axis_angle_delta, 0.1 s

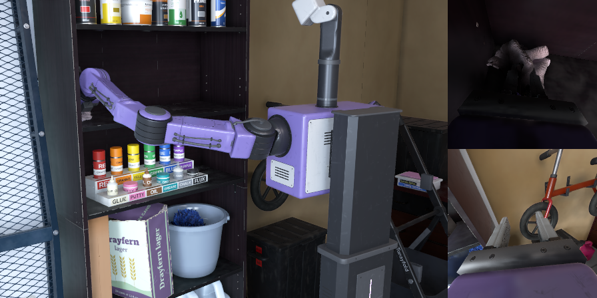R 460 -212 954, 99 -17 0, -17 -99 0, 55. L 661 582 1176, 84 9 -54, 11 -99 0, 22. Base. Camera -1060 1059 1422, 83 -52 -22, -53 -85 0

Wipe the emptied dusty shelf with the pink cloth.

right position: 0.2 0.3 0.0; rotation: -0.85 0.52 -0.01 0.2
left position: 0.2 0.8 -1.4; rotation: 0.04 0.74 0.67 1.5; gripper: 1.3
base: 0.0 0.0 0.0
